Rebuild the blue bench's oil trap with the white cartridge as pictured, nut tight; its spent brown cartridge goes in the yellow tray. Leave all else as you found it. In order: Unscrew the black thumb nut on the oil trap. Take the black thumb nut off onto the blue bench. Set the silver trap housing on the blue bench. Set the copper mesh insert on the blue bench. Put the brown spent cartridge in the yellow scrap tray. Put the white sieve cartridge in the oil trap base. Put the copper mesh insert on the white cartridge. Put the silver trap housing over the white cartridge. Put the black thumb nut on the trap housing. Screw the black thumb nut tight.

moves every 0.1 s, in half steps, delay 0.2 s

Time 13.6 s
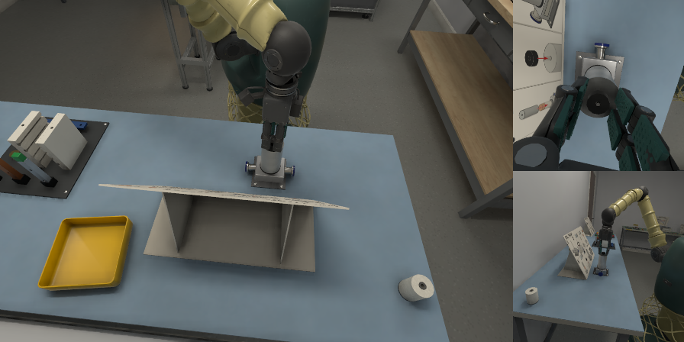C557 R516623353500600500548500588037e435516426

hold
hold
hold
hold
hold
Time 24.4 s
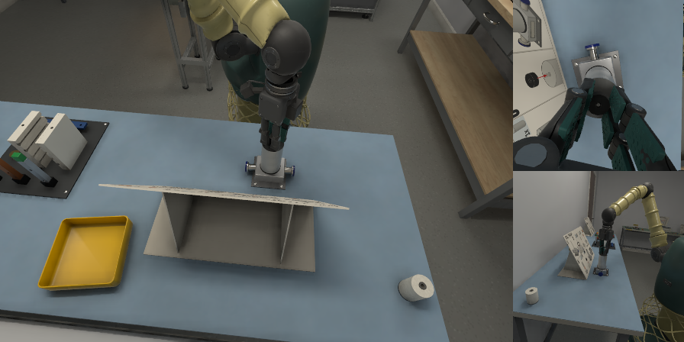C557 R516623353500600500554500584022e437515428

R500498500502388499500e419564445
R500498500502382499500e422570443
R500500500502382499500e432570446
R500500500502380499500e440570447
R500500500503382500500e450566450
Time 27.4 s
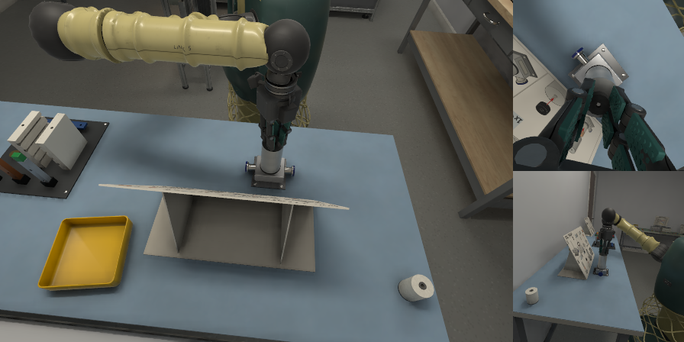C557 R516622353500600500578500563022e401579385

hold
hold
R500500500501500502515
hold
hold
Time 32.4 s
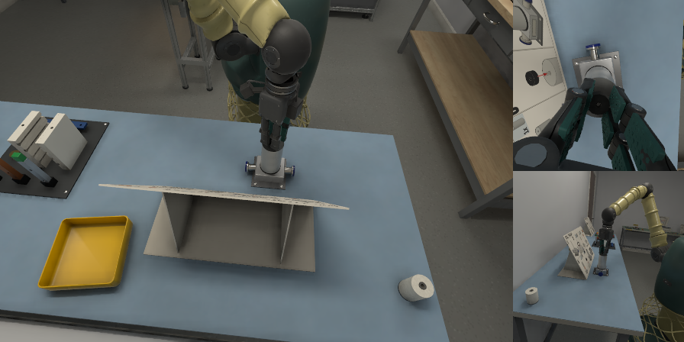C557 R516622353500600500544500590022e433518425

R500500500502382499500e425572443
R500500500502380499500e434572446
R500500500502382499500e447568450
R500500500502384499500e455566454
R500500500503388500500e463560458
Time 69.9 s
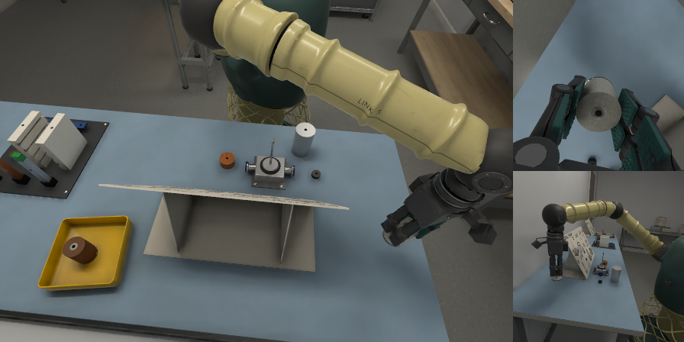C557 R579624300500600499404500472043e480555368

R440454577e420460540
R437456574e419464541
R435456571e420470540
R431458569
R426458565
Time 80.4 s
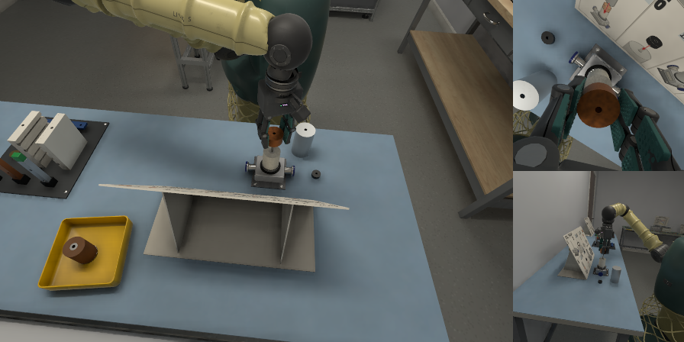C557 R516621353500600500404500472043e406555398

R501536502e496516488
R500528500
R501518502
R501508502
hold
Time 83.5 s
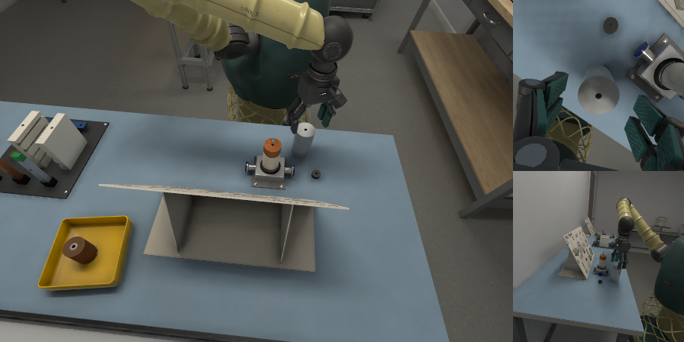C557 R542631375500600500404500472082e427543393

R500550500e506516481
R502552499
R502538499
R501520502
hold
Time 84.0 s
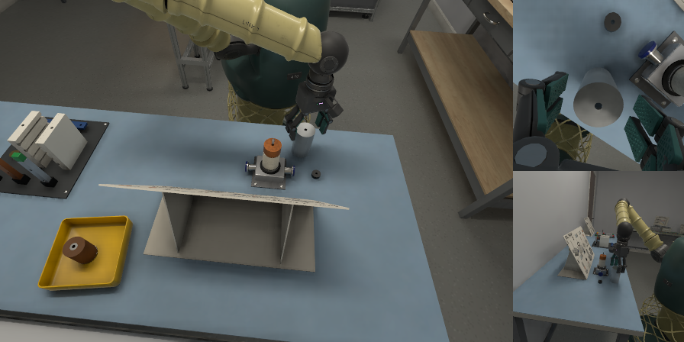C557 R542640375500600500404500472082e429545389

hold
hold
R500500500500500500464
hold
hold
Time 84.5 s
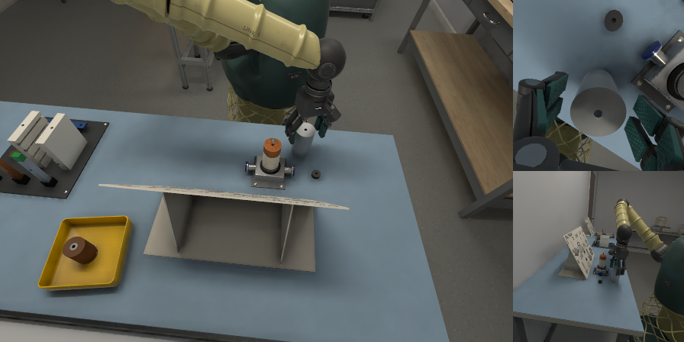C557 R542641375500600500404500472082e429546389

hold
R501498502
R501490502
R500476500
R499448498e486492515
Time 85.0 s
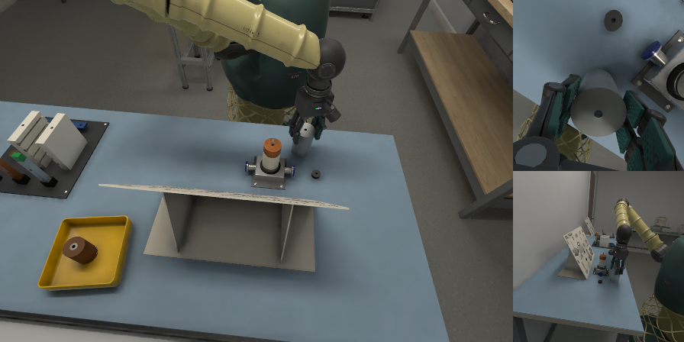C557 R542641375500600500404500472054e429545389

R494422495e479490522
R485408486e472490530
R476408480e468492530
R467410472e464498528
R459416463e464502526
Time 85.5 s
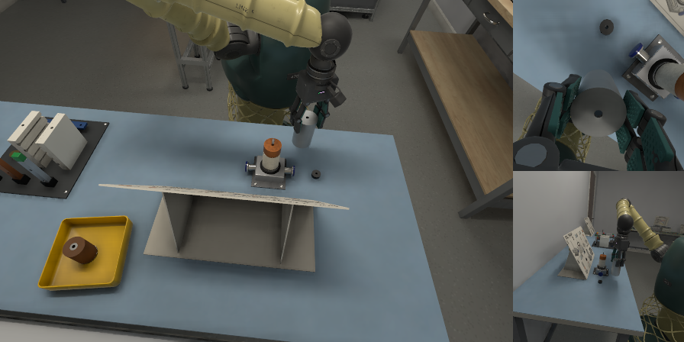C557 R539623373500600500404500472054e422543396

R450424457e462508522
R444432452e462512520
R438444448e462518515
R438462448
R450486457
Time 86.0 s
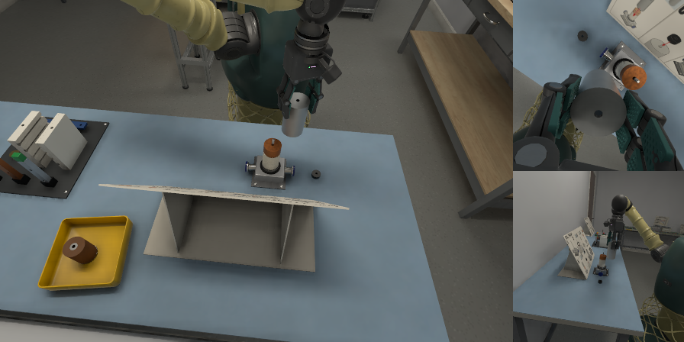C557 R526603362501600500404501471054e411546401

R466510470
R484530484
R497538495
R501524502
R501506502
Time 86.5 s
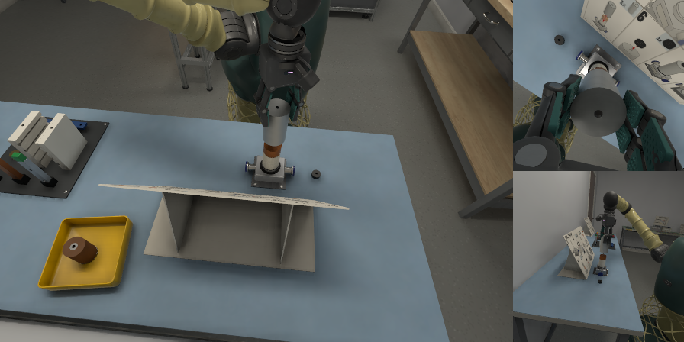C557 R516605353500600500404500471054e407551402

hold
hold
R502506499e498508494
R502512499
R500516500
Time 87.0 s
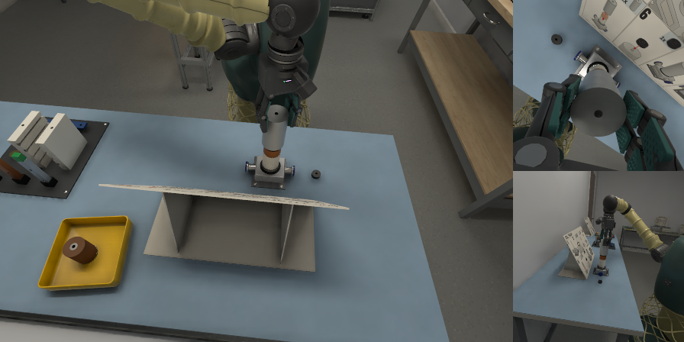C557 R516606353500600500404500471054e406551401

R501518502
R501530502
R500546500
R500566500e493524483
R501576502e495528479
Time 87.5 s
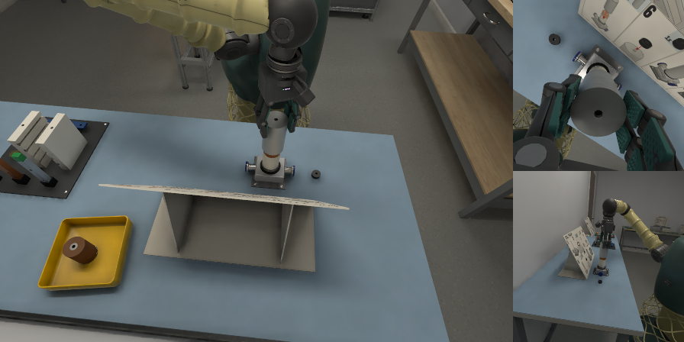C557 R516615353500600500404500472054e406553399

R503562500
R501538502
R501526502
R501526502
R500516500
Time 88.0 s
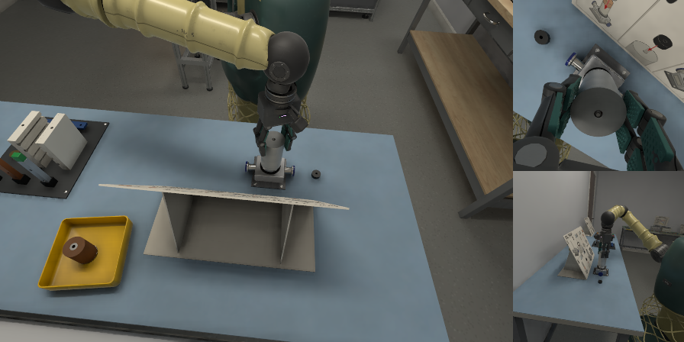C557 R516629353500600500404500472054e405558396

hold
hold
R501502502500500500519
hold
hold
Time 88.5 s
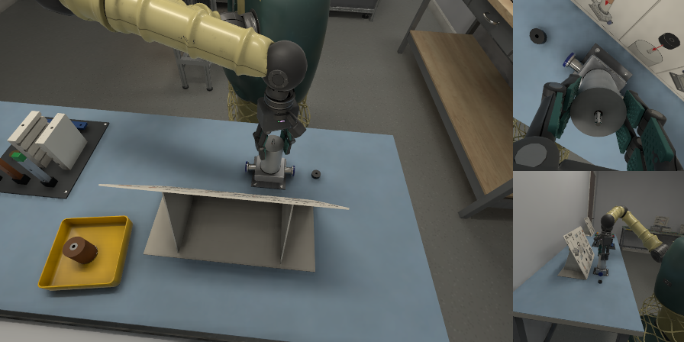C557 R516632353500600500404500472059e405558395

hold
R500490500
R500476500
R502458499e499492506
R503444500e501490509
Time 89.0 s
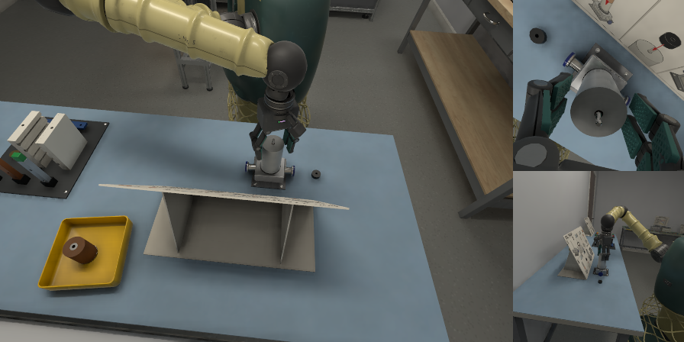C557 R516629353500600500404500472074e405558396

R512444499500484500500e510486503
R529456499500454500500e522490489
R552474497501428502500e541494468
R577492494501414502500e561498451
R590510492500406500500e571502442
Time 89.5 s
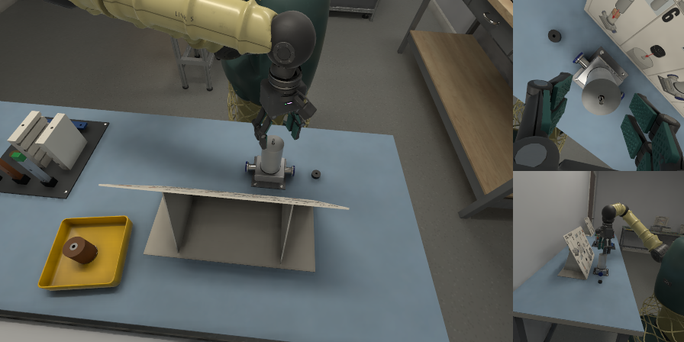C557 R520618353500600500413500450073e410555394

R589530493500404500500e569512438
R580550495502404499500e564526437
R570566494502404499500e553540440
R554578496500404497500e539550445
R539588499499404498500e527556449
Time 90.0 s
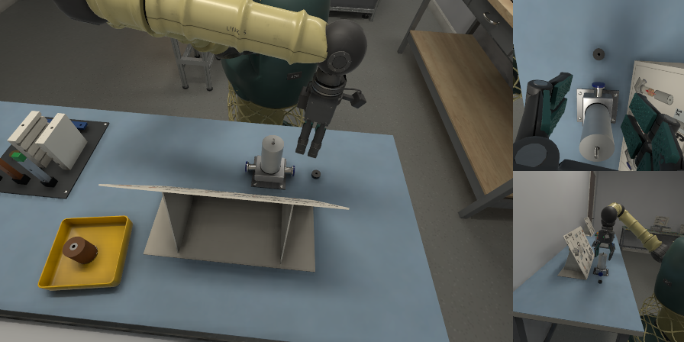C557 R544627351499600501493501400073e428560378

R524590500499410498500e516558457
R513586498499418498500e507556465
R504566499500442497500e501544477
R501542502502474499500e501526487
R501520502
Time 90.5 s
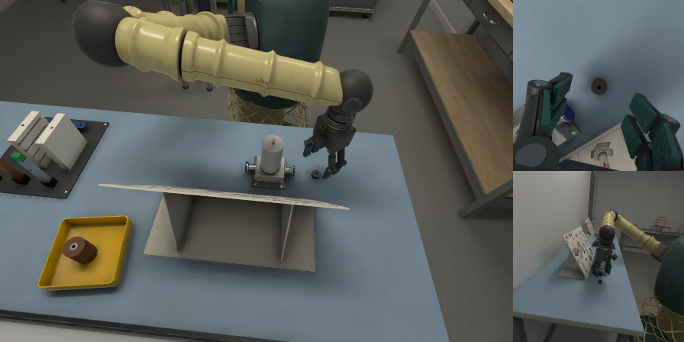C557 R551649350500600500565500424073e433574367

R501508502
hold
hold
hold
R501514502500500500469
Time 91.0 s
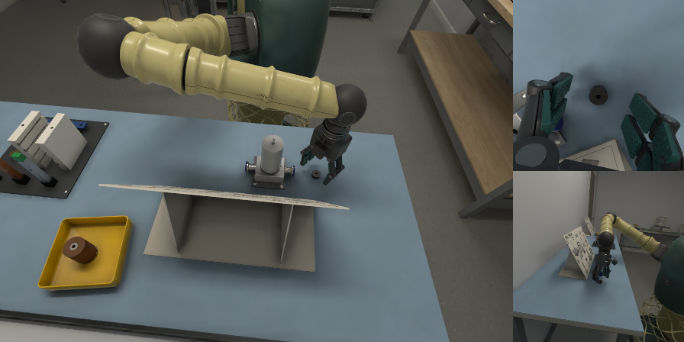C557 R551651350500600501567500425073e433575366

R501528502
R500530500
R500520500
R500510500
hold
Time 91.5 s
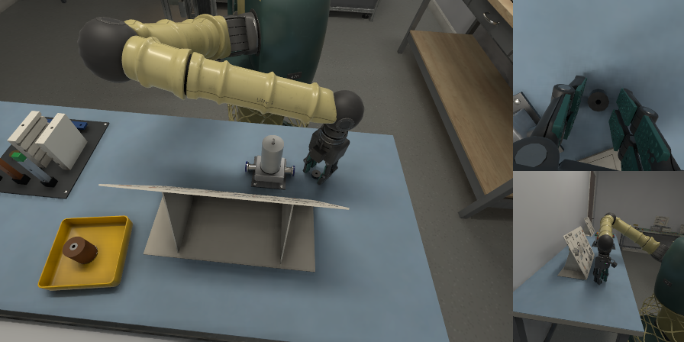C557 R551657351500600501566501425043e434577365

hold
hold
R501500502497500500472
hold
R501498502500500500500
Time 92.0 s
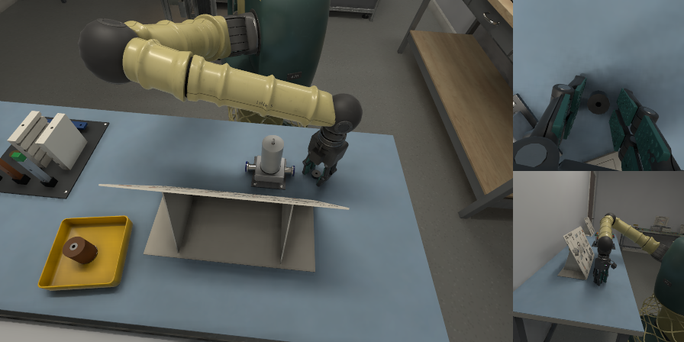C557 R551657350500600500566500425042e434577365

R500498500
hold
hold
R501494502e499506498
R501486502500500500490
R498462501500482500500
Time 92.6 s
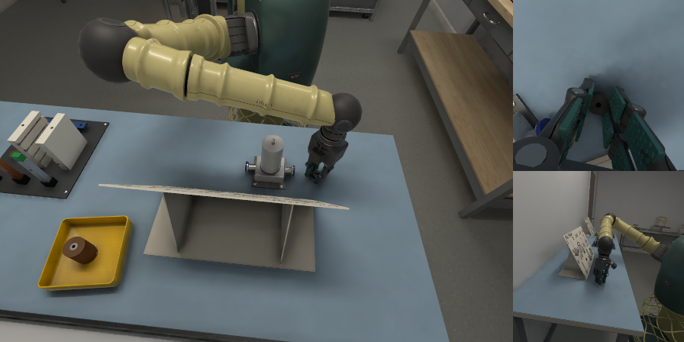C557 R551657350500600500566500425022e434577365

R496430501500452500500
R487408502500428500500e480490514
R477402502501414502500e473498514
R467402502501406502500e467500516
R456404504501404502500e462500520
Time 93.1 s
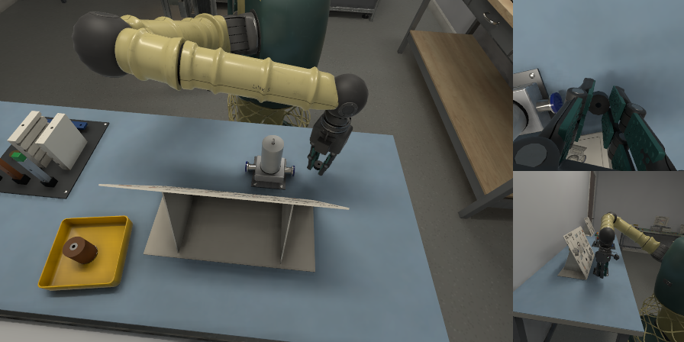C557 R548638351501600500594499466021e429575369

R447408506501404502500e455502523
R436416506501404502500e450512523
R426424503501404502500e444518525
R419436506501404502500e440526526
R419448506501406502500e444528525
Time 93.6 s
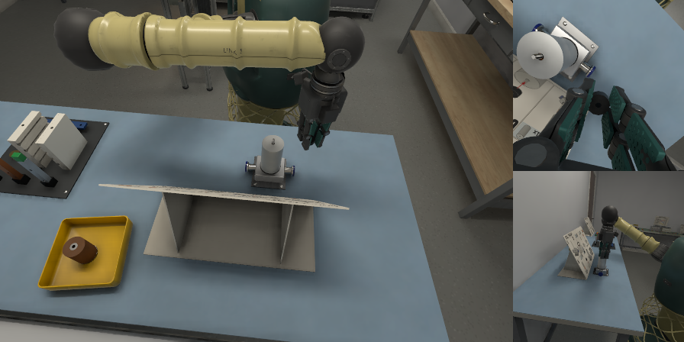C557 R532614352501600500585499553021e416577375

R430470506501412502500e451532520
R449492504501428502500e465530513
R474506501500460503500
R493510500500486503500
hold
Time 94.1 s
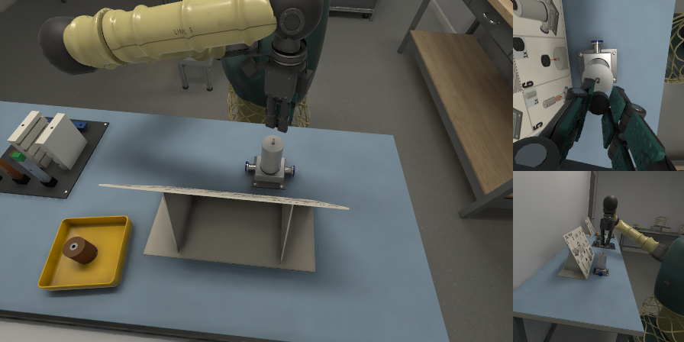C557 R516607353501600500533500594021e404584380

hold
hold
R500524500
R501546502
R498550501
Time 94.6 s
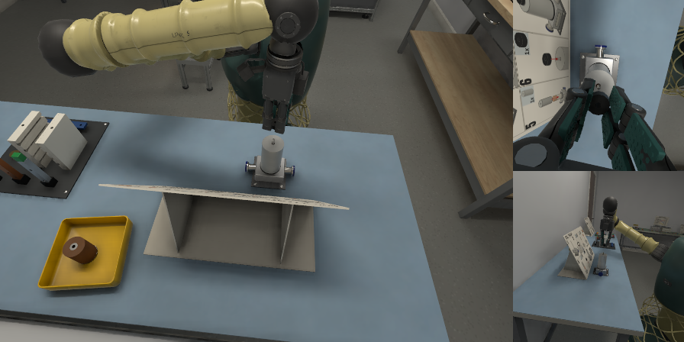C557 R516610353500600500531500595021e404585380

R500540500
R501528502
R501520502
R501520502
R500518500e498514497
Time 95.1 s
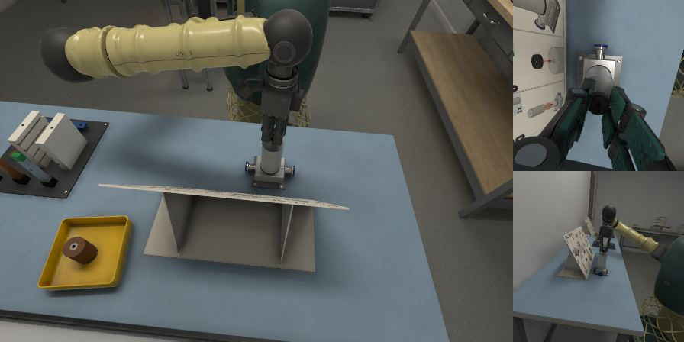C557 R516620353500600500531500595021e402589380

R500512500
hold
hold
R500506500500542500500
R500506500500586500500
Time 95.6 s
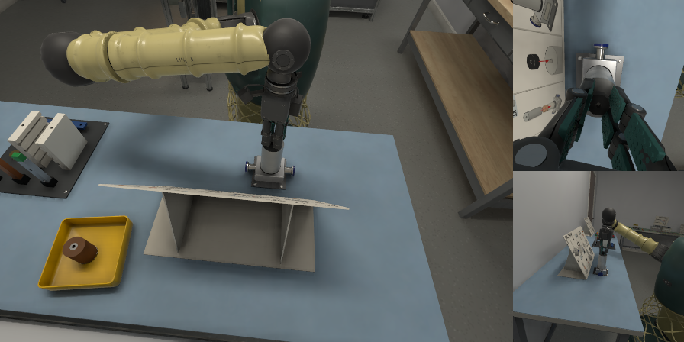C557 R516622353500600500531500595021e402590379

R500506500500602500500e499484508
R500506500500604500500
R500506500500604500500e497488507
R500506500500604500500
R500506500500606500500
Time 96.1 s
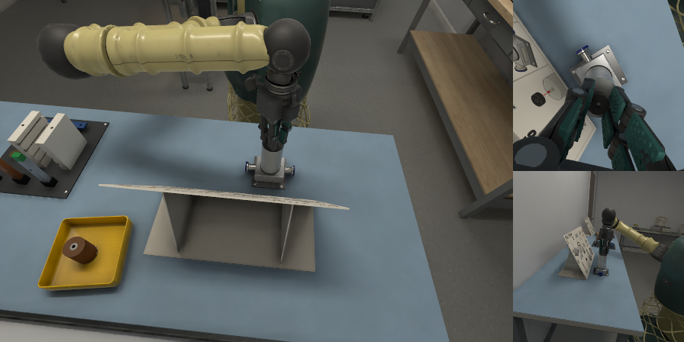C557 R516622353500600500590500544021e401586381

R500506500500604500500e497484510
R500506500500604500500
R500506500500606500500e498482511
R500506500500604500500
R500506500500604500500e500484510
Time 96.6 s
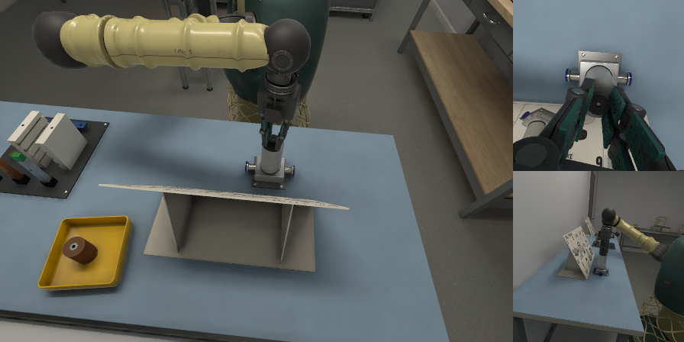C557 R516622353500600500587500451021e401580384

R500506500498604501500
R500506500500604500500e498482511
R500506500500606500500
R500506500498606501500e503478510
R500506500498606501500
